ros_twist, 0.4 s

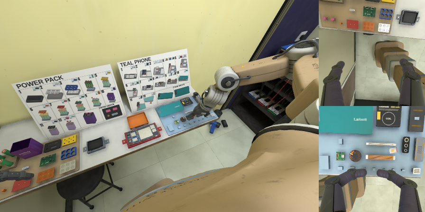R 328 -410 49, 25 -3 -97, -15 -99 -1, 20, tips 0 -19 130, 0 18 131. L 328 307 236, 0 0 -100, 0 -100 0, 126, tips 0 75 146, 0 -74 147. Base. Head -30 50. Camera 84 -40 619, 55 -33 -77, -51 -86 0

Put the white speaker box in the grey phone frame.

right_twist: {linear: {x: -0.045, y: -0.242, z: -0.019}, angular: {x: -0.03, y: -0.17, z: 0.01}}
right_gripper: {position: 0.022}
right_thumb: {thumb_x: 0.000, thumb_y: 0.000, thumb_z: 0.000}
right_index: {index_x: 0.000, index_y: 0.000, index_z: 0.000}
left_twist: {linear: {x: 0.000, y: -0.001, z: 0.000}, angular: {x: 0.00, y: 0.00, z: 0.00}}
left_gripper: {position: 0.126}
left_thumb: {thumb_x: 0.000, thumb_y: 0.000, thumb_z: 0.000}
left_index: {index_x: 0.000, index_y: 0.000, index_z: 0.000}
cmd_vel: {linear: {x: 0.000, y: 0.000}, angular: {z: 0.000}}
head: {pan: 0.00, tilt: 0.00}
